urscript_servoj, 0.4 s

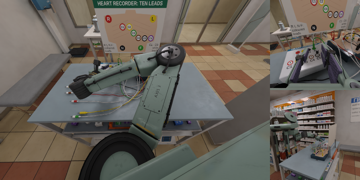R joints 53 110 -93 138 35 -114 -61, 724 -53 1003, 77 -59 -24, -62 -79 -6, 40. Torso joints 618. Base. Camera 227 -27 1343, 60 -23 -76, -36 -93 0
servoj([0.9233, 1.9169, -1.6171, 2.4087, 0.6183, -1.9827, -1.0669])
rq_move(171)
set_torso([0.618])
set_base([0.000, 0.000, 0.0000])

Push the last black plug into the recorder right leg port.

servoj([0.8279, 1.9075, -1.4519, 2.1924, 1.0248, -1.9196, -0.7916])
rq_move(154)
